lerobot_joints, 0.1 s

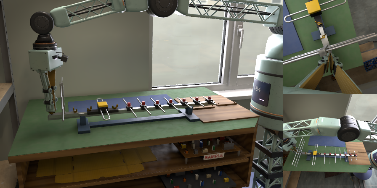R joints 0 79 26 0 75 -156, 1142 2 909, 0 0 -100, 41 91 0, 3. Torso joints 222. Base. Camera 1039 1135 1293, -23 -93 -29, -97 24 0
{"j1.pos": -0.1, "j2.pos": 79.3, "j3.pos": 25.8, "j4.pos": 0.0, "j5.pos": 75.0, "j6.pos": -155.6, "grip.pos": 1, "t1.pos": 222.5, "forward.pos": 0.0, "left.pos": 0.0, "turn_left.pos": 0.0}

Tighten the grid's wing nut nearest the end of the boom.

{"j1.pos": 0.0, "j2.pos": 79.1, "j3.pos": 26.4, "j4.pos": 0.1, "j5.pos": 74.6, "j6.pos": -134.7, "grip.pos": 0, "t1.pos": 222.5, "forward.pos": 0.0, "left.pos": 0.0, "turn_left.pos": 0.0}
